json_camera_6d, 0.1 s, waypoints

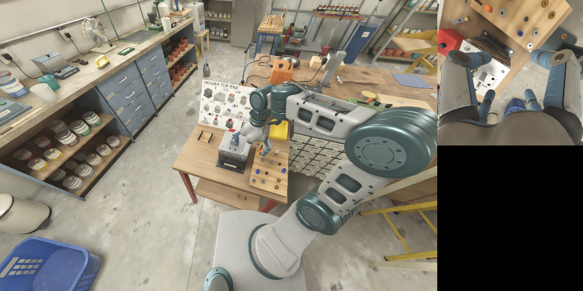R 141 10 658, 0 60 80, -47 71 -53, 100, tips 0 -59 157, 63 0 158, 0 60 157, -62 0 158. Base. Camera 749, 0 -60 -80
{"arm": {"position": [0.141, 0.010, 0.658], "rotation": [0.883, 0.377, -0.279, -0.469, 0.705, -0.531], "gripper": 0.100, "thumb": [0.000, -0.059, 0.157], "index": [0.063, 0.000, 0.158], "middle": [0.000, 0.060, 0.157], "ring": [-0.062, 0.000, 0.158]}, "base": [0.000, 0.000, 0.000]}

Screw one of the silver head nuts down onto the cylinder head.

{"arm": {"position": [0.171, 0.066, 0.661], "rotation": [0.774, 0.504, -0.384, -0.633, 0.617, -0.467], "gripper": 0.072, "thumb": [0.000, -0.043, 0.157], "index": [0.048, 0.000, 0.158], "middle": [0.000, 0.045, 0.157], "ring": [-0.047, 0.000, 0.158]}, "base": [0.000, 0.000, 0.000]}
